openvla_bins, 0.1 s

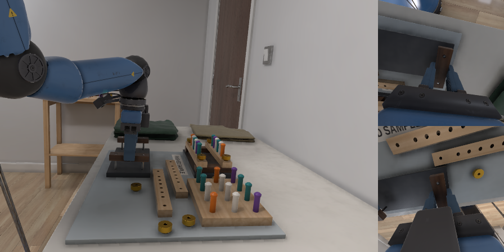R -160 76 742, -9 98 18, 15 19 -97, 29. L -190 40 937, -7 98 18, -16 -19 97, 29. Base. Camera 1067, 7 -98 -18

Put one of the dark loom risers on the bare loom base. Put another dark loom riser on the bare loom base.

127 130 128 128 128 128 0 128 130 128 128 128 128 0 128 128 128
